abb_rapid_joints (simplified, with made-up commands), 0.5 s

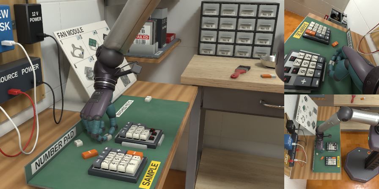R joints -14 75 -9 71 -123 -54 64, 538 174 9, -21 -8 -97, 4 100 -9, 6, tips 17 31 106, 18 60 108, 6 43 72, -10 41 64, -22 39 58. Torso joints 860. Base. Camera 106 791 398, 44 -83 -33, -88 -47 1
MoveAbsJ [-13.9,75.2,-9.4,71.0,-122.8,-53.9,64.4], v10, fine, tool0;
g_MoveTo 5.7;
Set_thumb [17.2,31.0,106.0];
Set_index [18.0,60.3,108.0];
Set_middle [5.9,43.2,71.8];
Set_ring [-10.0,40.6,64.1];
Set_little [-21.6,39.3,58.0];
Set_torso [860.1];
Set_base [0.0,0.0,0.0];

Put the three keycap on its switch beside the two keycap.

MoveAbsJ [-16.2,70.6,-11.1,70.2,-136.0,-66.3,54.6], v100, fine, tool0;
g_MoveTo 2.4;
Set_thumb [17.3,33.2,105.6];
Set_index [18.1,57.8,107.4];
Set_middle [5.8,43.2,70.5];
Set_ring [-10.0,40.6,62.1];
Set_little [-21.4,39.3,56.7];
Set_torso [861.1];
Set_base [0.0,-0.1,0.0];
